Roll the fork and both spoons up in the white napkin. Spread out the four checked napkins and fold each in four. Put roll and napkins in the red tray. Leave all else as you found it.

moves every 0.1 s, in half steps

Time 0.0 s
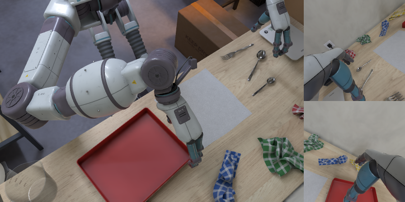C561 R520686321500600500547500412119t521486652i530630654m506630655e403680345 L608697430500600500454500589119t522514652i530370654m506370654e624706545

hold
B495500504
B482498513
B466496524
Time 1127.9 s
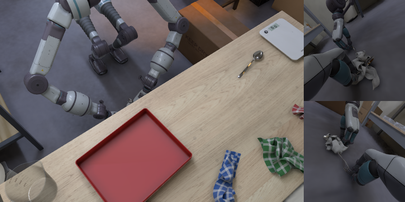C561 R438946457500600500600500505000t521552652i530567654m507561651e334810454 L471944491500600500560500580000t521451652i527435653m506436651e543839597

hold
L494502495
L495502493
L493500493
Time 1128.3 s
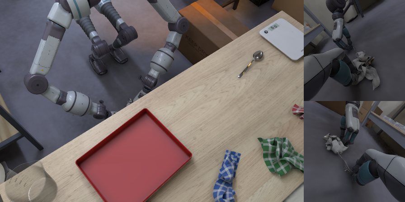C561 R438946457500600500600500505000t520552652i530567654m507561651e334810454 L471944491500600500560500580000t521452652i527435653m506436651e542839597

R503508506
L491502493
hold
hold
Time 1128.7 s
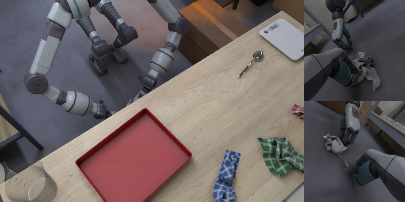C561 R438946457500600500600500504000t520552652i530566654m507561651e334810454 L471944491501600500560500580000t521453652i527436652m506437651e542840597

R503508508
hold
hold
hold
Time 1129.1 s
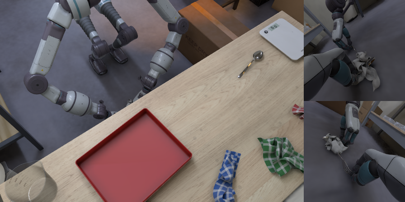C561 R438946457500600500600500504000t520552652i530566654m507561651e334810454 L471944491500600500560500580000t521453652i527437652m506437651e542840597

hold
L493500493
hold
L491500493
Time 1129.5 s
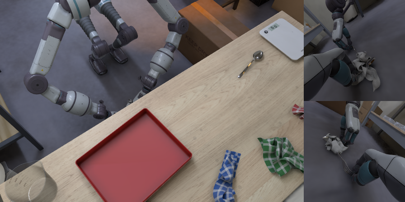C561 R438946456500600499600500504000t520552652i529566654m507561651e334810454 L471944491501600500560500580000t521453652i527437652m506437650e542840597

L491500491t504469487i502516493m501504499
R505508511 L491500491
Rt505531486i499480491 L491500491t504468486
Lt504467486i500516493m500504499
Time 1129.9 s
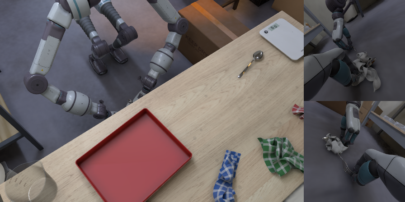C561 R437946457500600500600500504000t519552652i526566654m507561651e333810454 L470944490501600500560499580000t522454653i529439652m507439651e542840596

hold
hold
hold
hold
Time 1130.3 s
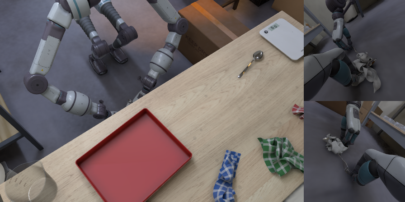C561 R437946457500600500600500505000t518552652i525567654m507561651e334810454 L470944490501600500560500580000t521455653i527439652m506440651e542840596

hold
hold
L492500495
L491502493
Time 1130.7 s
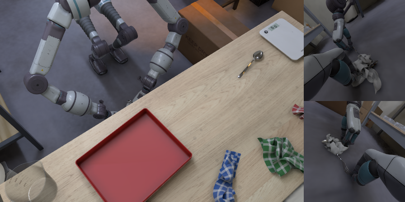C561 R438946457500600500600500505000t519552652i525567654m507561651e334810454 L470943489500600500560500580000t520450652i528441651m506440651e542840596

R507508507 Lt505471488m500503499
L494508497t506470487i501513494
L494508495i501514493m500504498
Lt507469486i502515493
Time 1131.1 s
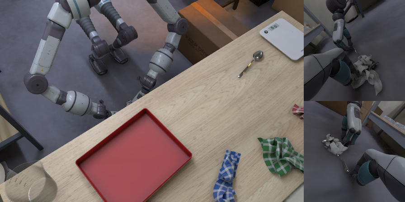C561 R438946457500600500600500505000t519552652i525566654m507561651e334810454 L469943489500600500560500580000t519451652i530441652m506441651e541840596

Lt507468486
R500502500500500500500 L500502500500500500500
Lm501504498
hold
